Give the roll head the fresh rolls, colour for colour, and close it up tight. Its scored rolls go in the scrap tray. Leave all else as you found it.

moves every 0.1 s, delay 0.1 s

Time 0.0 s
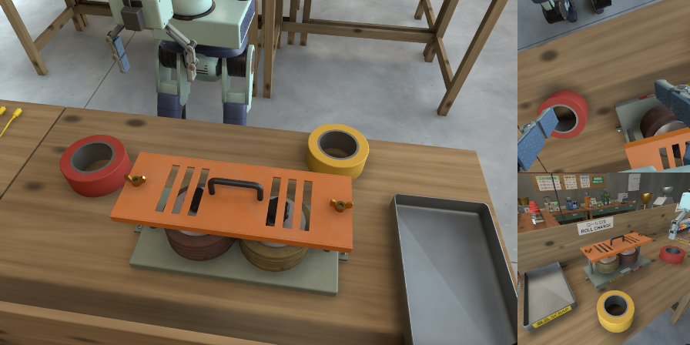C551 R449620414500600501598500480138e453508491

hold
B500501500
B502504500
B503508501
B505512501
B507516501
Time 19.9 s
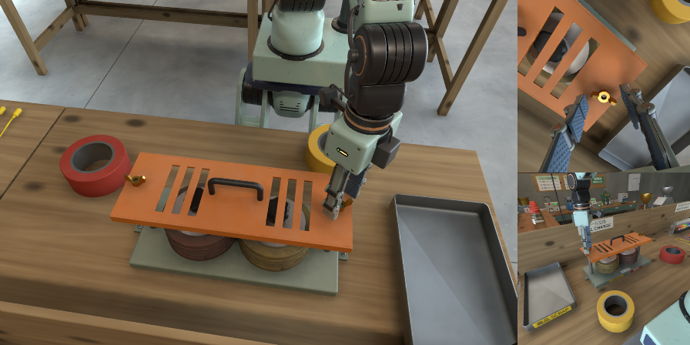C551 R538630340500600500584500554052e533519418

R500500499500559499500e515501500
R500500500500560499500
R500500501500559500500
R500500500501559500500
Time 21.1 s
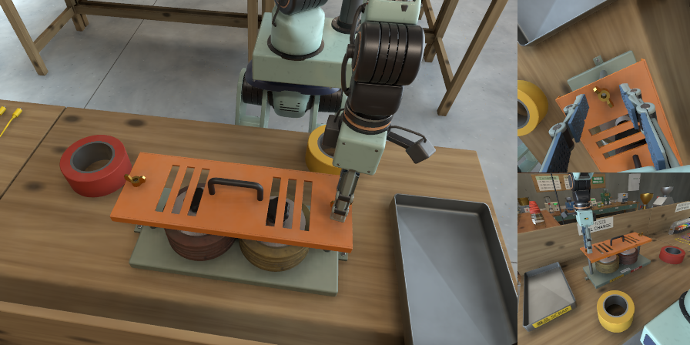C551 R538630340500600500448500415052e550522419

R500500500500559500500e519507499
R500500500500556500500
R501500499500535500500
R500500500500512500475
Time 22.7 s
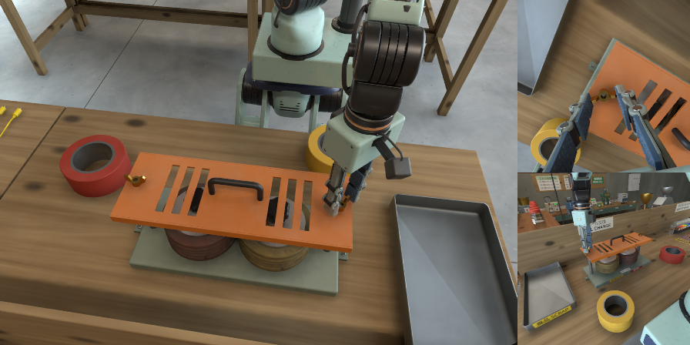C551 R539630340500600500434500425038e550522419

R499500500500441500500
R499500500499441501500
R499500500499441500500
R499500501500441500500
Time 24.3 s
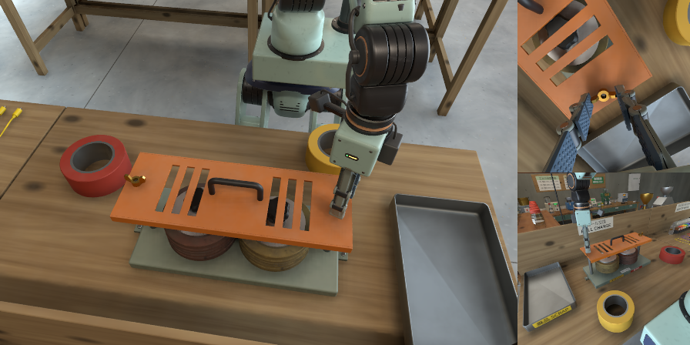C551 R539629340500600501528499596038e528520417

R498501501499441500500
R499501500500441500500
R499501500499440501500
R499501500499441500500
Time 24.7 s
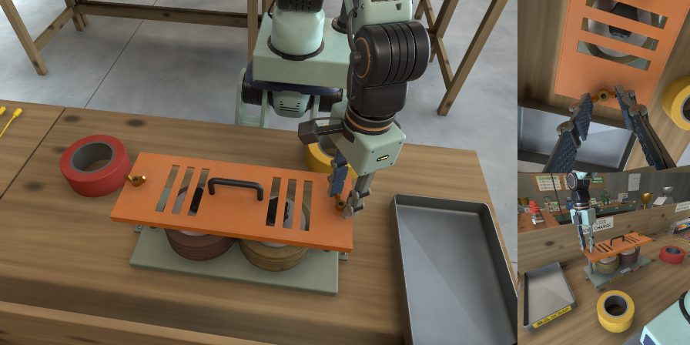C551 R539629340500600501443499582038e522520417

R499501500500440500500
R499501500500441500500
R499501500500445500500
R499501500500466500500
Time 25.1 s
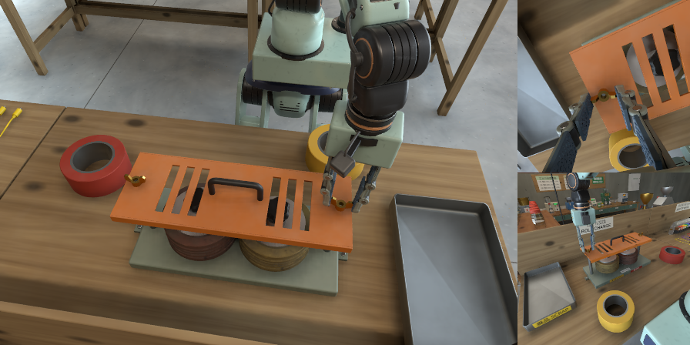C551 R539629340500600500400500508038e516521416

R500500500500488500500
R500499500500498500500
R500497500
R500495500
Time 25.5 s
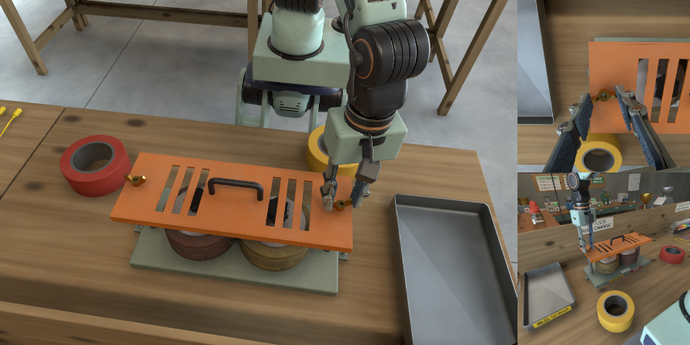C551 R539629340500600500401500487038e515521416

R500495500
R500497500
hold
hold
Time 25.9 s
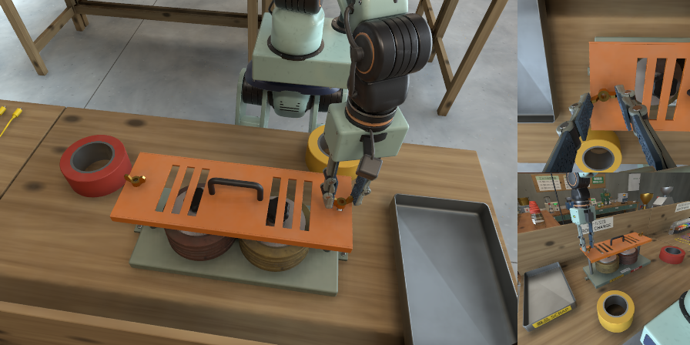C551 R539628340500600500401500488038e515521417

R501490500
R502481502
R505480509
R510486517
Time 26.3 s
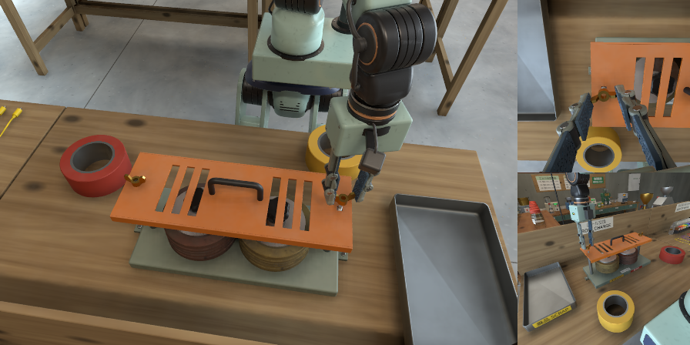C551 R539622341500600500401500488038e516519420

R517497529
R522508538
R526518543
R526525543
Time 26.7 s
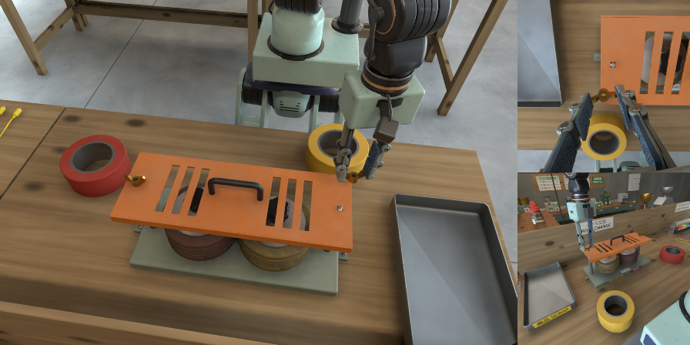C551 R547623354500600500401500488038e521513430

R523535539
R519543533
R514551524e508507482
R510555518
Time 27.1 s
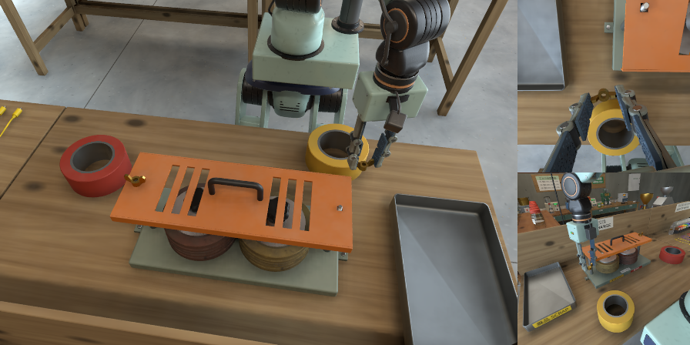C551 R557639370500600500401500488038e524514428

R507555511
R504553507
R503545504
R502535502
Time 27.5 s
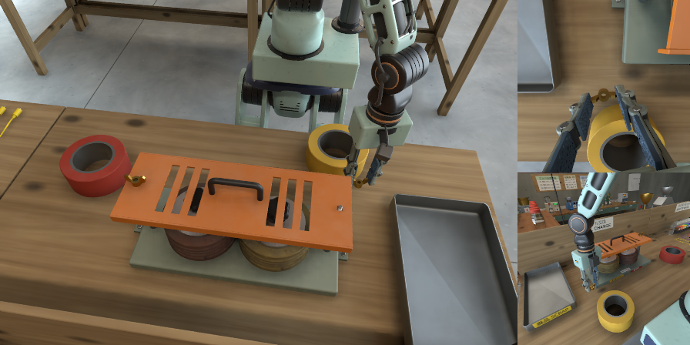C551 R559663375500600501401500488038e528522413

R500524501
R499516500
R500511500
R500508500
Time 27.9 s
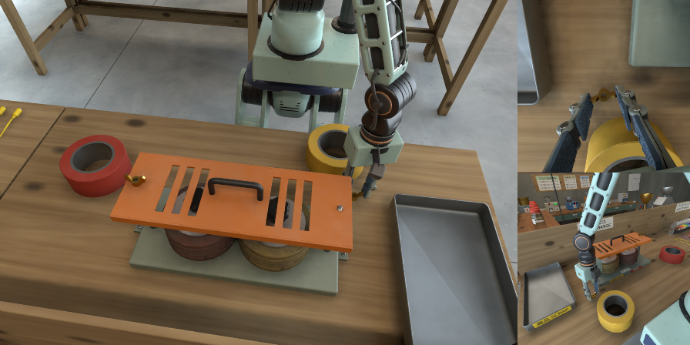C551 R559673375500600500401500488038e531527408

R500505500
R500502500500500500514
hold
hold
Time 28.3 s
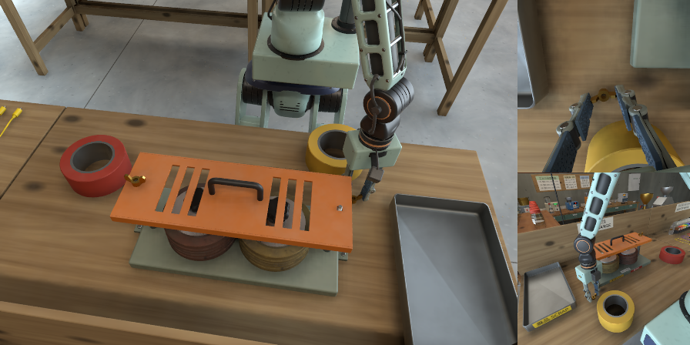C551 R559675375500600500401500488044e531527407

hold
hold
hold
R500486500
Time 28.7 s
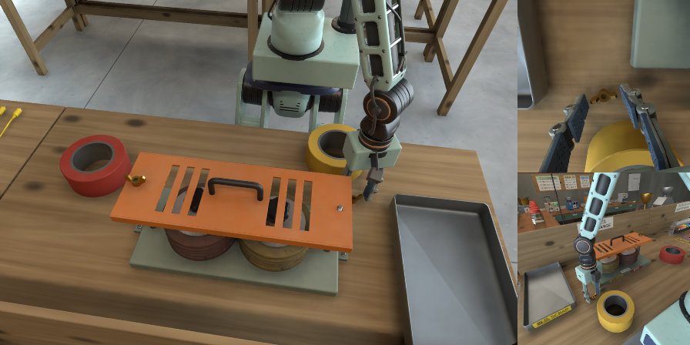C551 R559675375500600500401500488052e531527407

R499470500500503500500
R497455500500521500500
R495449499500540500500
R491448498500551500500
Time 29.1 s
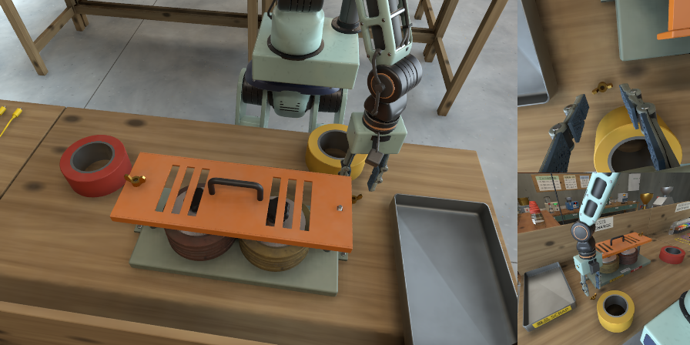C551 R558657375500600500402500517052e528518420

R486450498501555500500
R482456497501555499500
R479461496501556499500
R475466495501557500500
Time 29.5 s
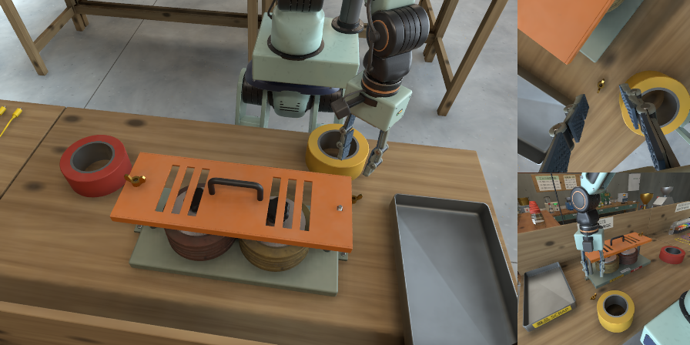C551 R551638374501600500446501584052e528510437

R472470495501555500500
R470474495501555500500
R468477494500556500500
R467482493500555500500
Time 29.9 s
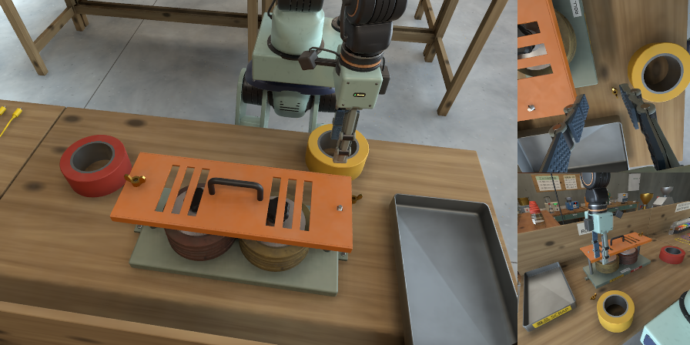C551 R538626371500600500527500596052e527508445

R467485493501555500500
R466487493501555500500
R466490494500555500500
R466492494500555500500
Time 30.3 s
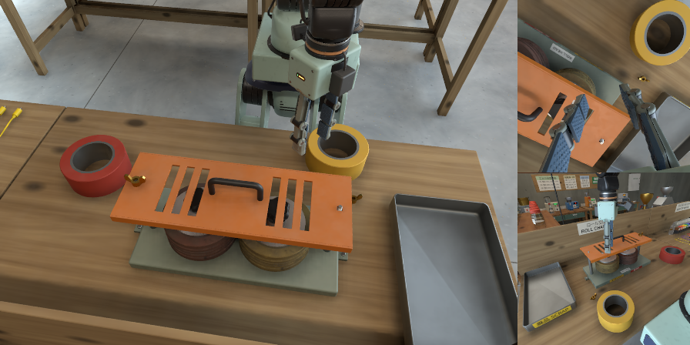C551 R523620369501600500589500545052e526508446

R465493494501555500500
R465495493501555500500
R465497493500555501500
R464498493500555501500
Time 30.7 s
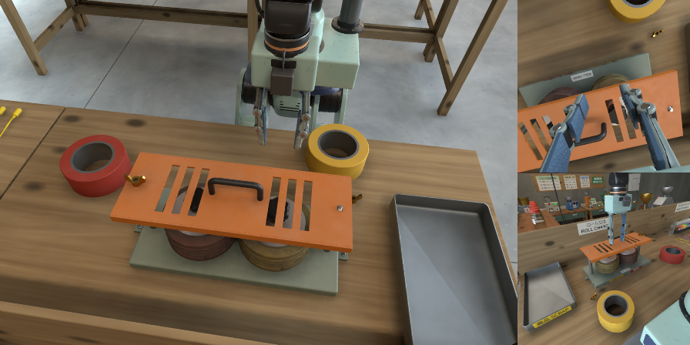C551 R508618366500600500594500465052e524508443

R464498493500555500500
R464499494500555500500
R463499493500556500500
R463499493500555500500
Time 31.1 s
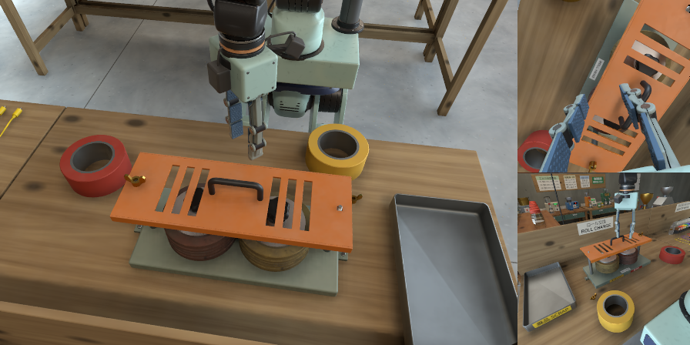C551 R492617363501600501536500407052e521510437

R462499493500555501500
R461499493500555501500
R460499492500555500500e497509479
R459500492499554500500
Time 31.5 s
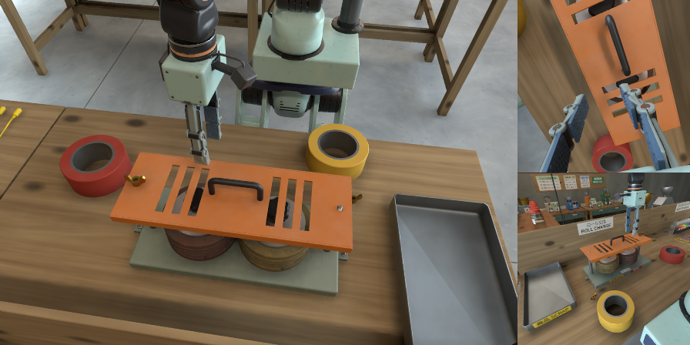C551 R475616360501600501456501410052e518514429

R457499492500555501500
R454499492500555501500
R452500491500553500500
R457503492499545500500
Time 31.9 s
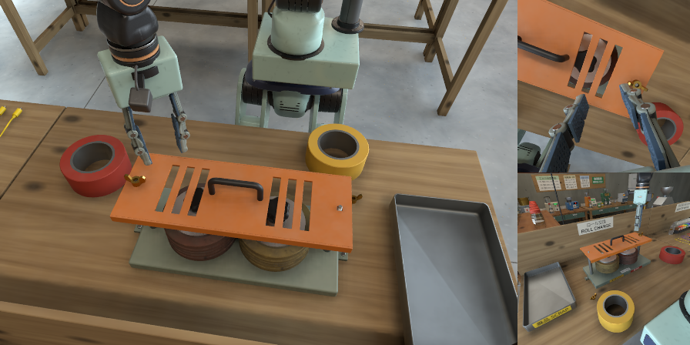C551 R456616357501600501404501472052e513521417

R464506494499536501500
R477511496500526501500
R488515497500516501500
R496511499500508501500
